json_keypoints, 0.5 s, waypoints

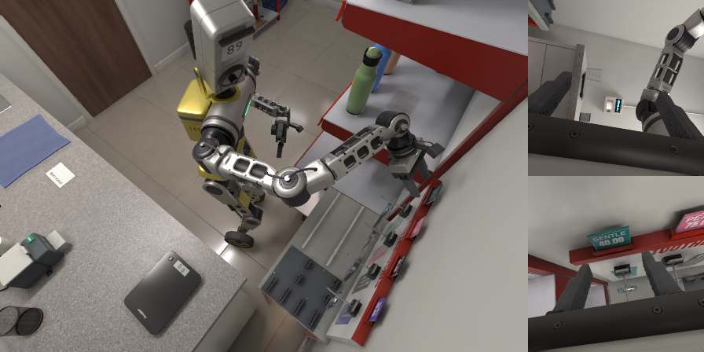R 665 -207 1200, 61 -28 -74, -42 -91 0, 65. L 224 12 989, 9 -99 12, -1 12 99, 110. Base. Camera 346 -629 1843, -15 49 -86, 97 22 -5
{"right": {"points": [591.4, -172.9, 1288.7, 683.0, -168.1, 1200.3, 647.3, -245.7, 1200.4]}, "left": {"points": [213.4, 130.2, 974.1, 223.1, 19.6, 1053.6, 224.5, 3.5, 924.6]}, "base": [0.0, 0.0, 0.000]}

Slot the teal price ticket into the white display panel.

{"right": {"points": [512.0, -158.3, 1277.1, 603.3, -153.6, 1188.4, 567.5, -231.1, 1188.5]}, "left": {"points": [213.0, 130.1, 974.1, 222.7, 19.5, 1053.6, 224.2, 3.4, 924.6]}}
